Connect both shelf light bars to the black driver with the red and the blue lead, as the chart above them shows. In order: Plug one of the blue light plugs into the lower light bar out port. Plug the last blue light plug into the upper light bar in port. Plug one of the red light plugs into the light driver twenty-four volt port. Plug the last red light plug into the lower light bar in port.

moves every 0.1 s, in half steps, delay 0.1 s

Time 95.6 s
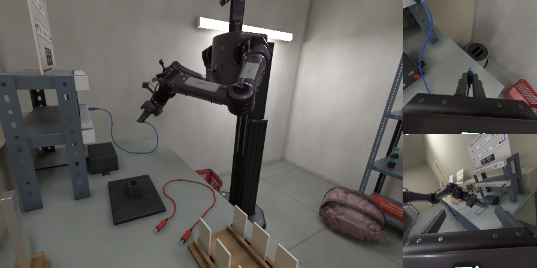C518 R443519564498507400405532505110e518529651 L428564490435573521530500595011e533526431

L453408487498464500500e415480542
L455408489500466500500e411462542
L455408489500466500500e408430532
L453408487500464500500e411396524
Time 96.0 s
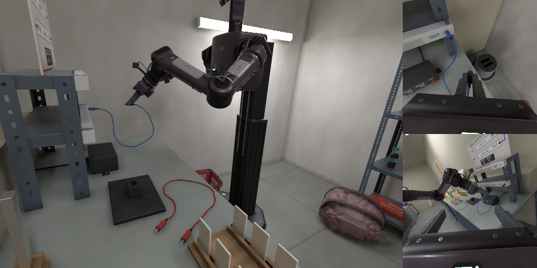C518 R443519565498507400405532505110e518529651 L417543488432573502503500600011e515521438

L453414487500464500500e423366521
L455420483500466498500e439352524
L448430471500466500500e456372535
L442442466500464502500e459402551
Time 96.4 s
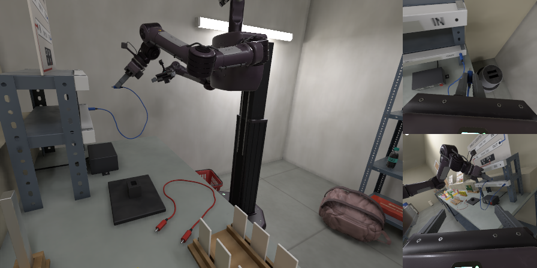C518 R443519565498507400405532505110e518529651 L405525485434573484477501597011e498493443

L435460462500466500500e464416564
L435472460500470500500e474436566
L460482473500482502500e487464543
L489494489500494502500e495492516
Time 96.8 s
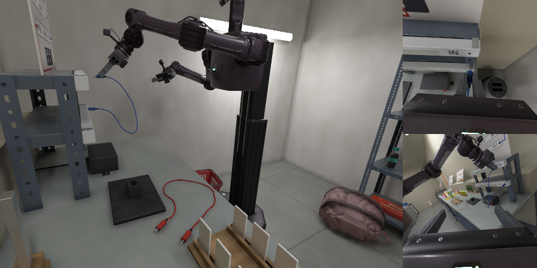C518 R443519565498507400405532505110e518529651 L391515476441574467452501588011e491474456

hold
hold
hold
hold
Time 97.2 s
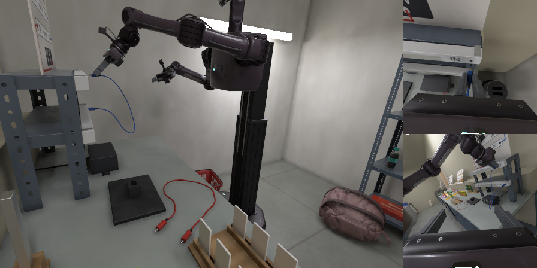C518 R443519564498507400405532505110e518529651 L389514475441573465450500586011e490473457

hold
L504502502
hold
hold
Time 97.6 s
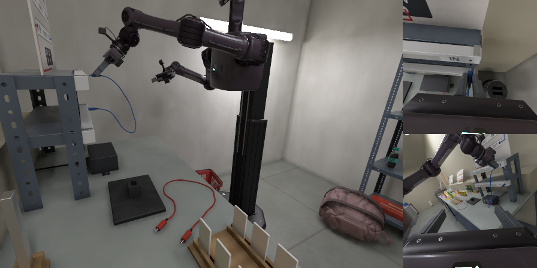C518 R443519565498507400405532505110e518529651 L389515475441573465450500586011e490473458

hold
hold
L491496493
L481496485
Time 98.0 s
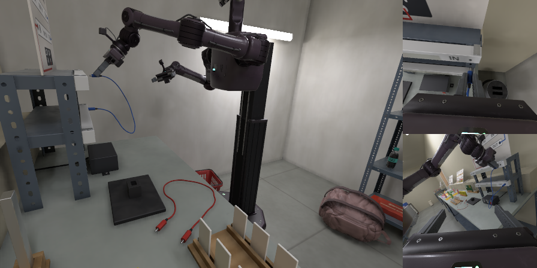C518 R443519565498507400405532505110e518529651 L389515475441573466450500586011e490473458

L483498485
L487498491
L489496493
L491498491
